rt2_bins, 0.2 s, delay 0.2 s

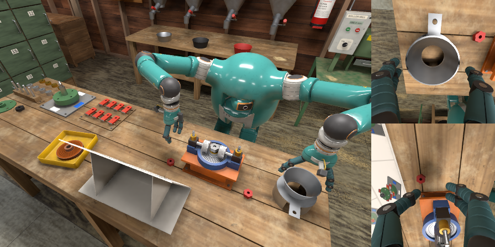R 516 -181 142, -1 0 -100, -100 0 1, 49, tips 0 -34 145, 12 33 147, -12 33 146. L 496 330 142, 0 0 -100, 0 -100 0, 126, tips 0 75 145, 12 -74 147, -12 -74 147. Base. Camera 1025 134 726, -68 -34 -66, -44 90 -1

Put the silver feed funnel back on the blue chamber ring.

0 128 128 128 128 128 128 154 128 128 128 128 128 128 128 128 128 128 128 120 128 128 128 0 128 128 128 128 128 128 128 128 128 128 128 128
